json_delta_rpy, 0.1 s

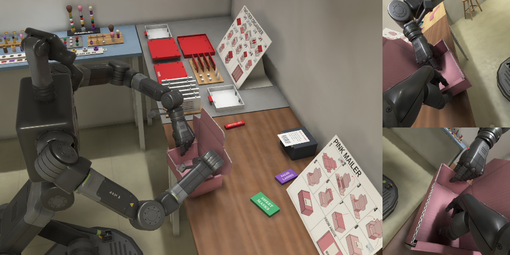R 502 -57 817, 1 1 -100, -1 100 1, 25, tips 15 21 124, 14 78 125, 6 43 73, -9 40 65, -21 39 59. L 460 82 849, -1 3 -100, -26 96 3, 4, tips 16 -35 123, 17 -62 125, 7 -45 63, -10 -43 56, -22 -42 51. Base. Camera 180 -1197 2088, 19 74 -65, 97 -24 1

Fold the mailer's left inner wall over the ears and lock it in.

{"right": {"grip": 0.29}, "left": {"position": {"x": 0.0, "y": 0.1, "z": 0.6}, "rotation": {"roll": -1.9, "pitch": -0.4, "yaw": -0.1}, "grip": 0.00}}
